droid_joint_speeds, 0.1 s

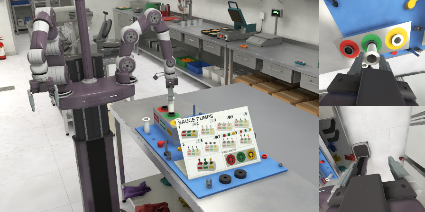R joints 22 7 4 115 0 54 -22, 359 -311 445, 0 0 -100, 0 -100 0, 94. L joints 78 12 32 124 -2 11 -16, 111 442 256, 0 1 -100, 87 -50 -1, 48. Torso joints 972. Base. Camera 1937 -482 1023, -84 39 -37, 44 90 -4

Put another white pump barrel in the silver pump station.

[0.00, 0.00, 0.00, 0.00, 0.00, 0.00, 0.00, 0.00, 0.04, 0.14, 0.09, -0.08, -0.02, -0.16, -0.01, 0.56, 0.000, 0.000, 0.000, 0.00]
